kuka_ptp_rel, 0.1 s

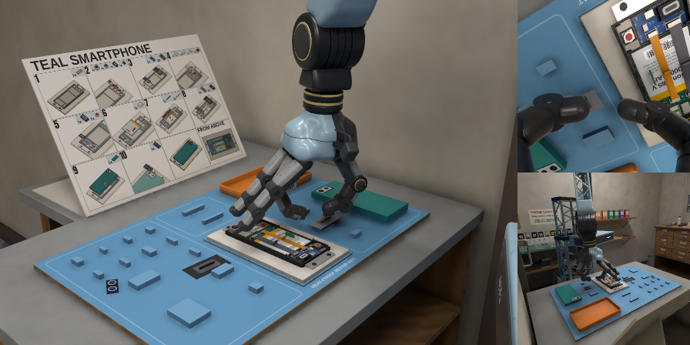R joints 51 31 4 123 0 26 -85, 433 -383 905, 3 3 -100, 78 62 4, 26, tips 0 -26 158, 30 124 157, 0 23 160, -30 121 160. Torso joints 527. Camera 226 430 1308, 32 -87 -37, -94 -35 0

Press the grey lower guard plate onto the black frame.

PTP_REL {A1 3.37, A2 0.99, A3 2.66, A4 -1.07, A5 -2.65, A6 0.83, A7 -7.94}
GRIP(26.4)
